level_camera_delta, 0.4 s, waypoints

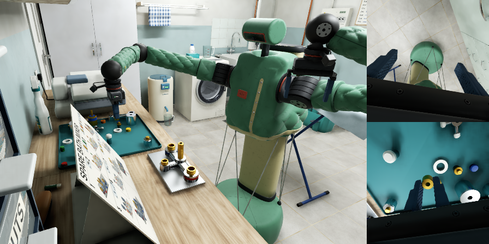R -305 418 1000, 0 100 0, -44 0 90, 21. L 415 227 743, 0 100 1, -96 0 29, 110. Base. Camera 1384, 1 41 91, 100 -2 0

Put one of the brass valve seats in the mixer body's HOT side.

R599459400500500500479 L500500500 B500500500
